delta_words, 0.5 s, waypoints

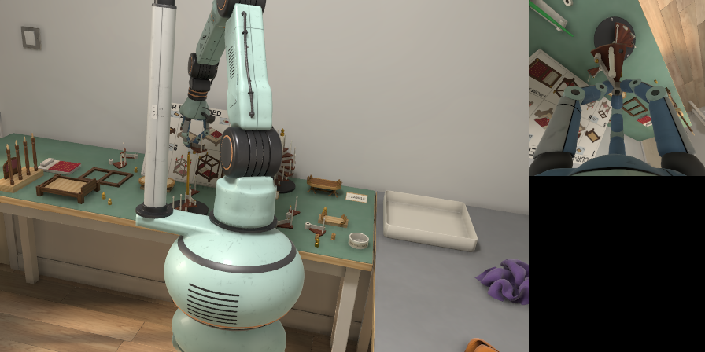R -196 545 1530, -13 99 6, -98 -12 -17, 12, tips 0 -14 146, 13 6 147, -11 7 146. Base. Camera 795, 3 39 92, 100 -8 0

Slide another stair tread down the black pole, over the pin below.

R right 2 down 109 near 6 tipnear 10 ccw 14 tipleft 19 close 12t501511495i481491489m514493492
